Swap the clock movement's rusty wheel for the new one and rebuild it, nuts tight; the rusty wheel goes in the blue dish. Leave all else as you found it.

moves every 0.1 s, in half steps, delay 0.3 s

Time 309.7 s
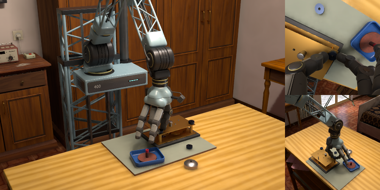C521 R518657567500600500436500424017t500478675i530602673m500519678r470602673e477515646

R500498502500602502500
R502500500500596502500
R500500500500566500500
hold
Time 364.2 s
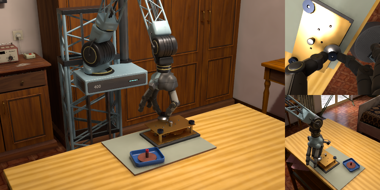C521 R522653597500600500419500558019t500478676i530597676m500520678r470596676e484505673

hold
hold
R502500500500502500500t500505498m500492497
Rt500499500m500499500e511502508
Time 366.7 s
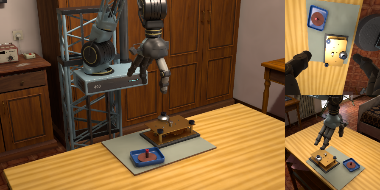C521 R511611568500600500444500583106t500434676i530624658m500563679r470625657e481504672

Rt500491500m500511499
Rt500489500m500512500
Rt500494501m500510500
Rt500494500m500505500
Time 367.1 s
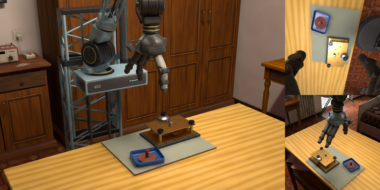C521 R509607564500600500444500583134t500420676i530625657m500578679r470625657e482505670

Rt500496499
Rt500497499
hold
hold
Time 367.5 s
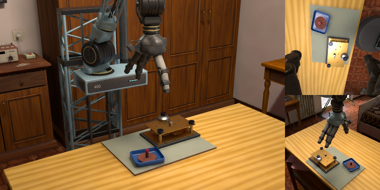C521 R509608564500600500444500583152t500410677i530625657m500591678r470625657e482505671

hold
hold
hold
hold
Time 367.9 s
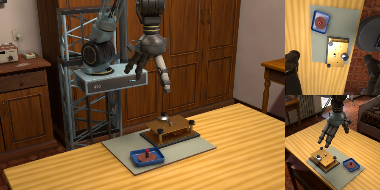C521 R509608564500600500444500583152t500407676i530625657m500590678r470625657e482505671

hold
hold
hold
hold
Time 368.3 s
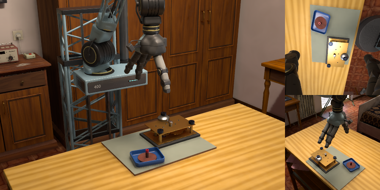C521 R509608564500600500444500583152t500407675i530625657m500590678r470625657e482505671

done
